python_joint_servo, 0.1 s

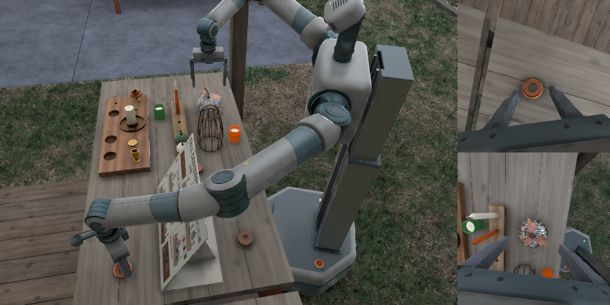R joints 112 37 -113 109 -75 74 -42, 557 -148 174, 0 0 -100, -95 -31 0, 128. L joints 97 58 -119 52 -74 75 -141, 633 700 37, 0 -1 -100, 74 -68 0, 76. Torso joints 685. Base. Camera 206 1177 1065, 13 -70 -70, -98 -20 2
right.servo_j([1.962, 0.649, -1.977, 1.908, -1.303, 1.296, -0.729])
right.gripper.move(0.128)
left.servo_j([1.697, 1.008, -2.070, 0.909, -1.294, 1.315, -2.462])
left.gripper.move(0.076)
torso.move(0.685)
base.move(0.000, 0.000, 0.000)

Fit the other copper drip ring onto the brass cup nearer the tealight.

right.servo_j([1.958, 0.647, -1.977, 1.900, -1.304, 1.295, -0.734])
left.servo_j([1.697, 1.010, -2.071, 0.913, -1.296, 1.315, -2.460])
